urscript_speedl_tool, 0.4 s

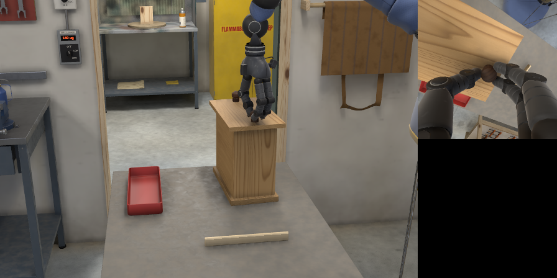R 137 492 1600, 1 100 -2, 54 -2 -84, 19, tips 0 -21 176, 15 20 178, -15 20 178. Base. Camera 797, 0 34 94, 100 1 0

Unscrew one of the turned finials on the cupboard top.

speedl(in_tool([-0.003, 0.002, 0.002, 0.00, 0.00, -1.85]), a=5)
rq_move(248)
set_thumb([0.000, 0.000, 0.000])
set_index([0.000, 0.000, 0.000])
set_middle([0.000, 0.000, 0.000])
set_base([0.000, 0.000, 0.000])
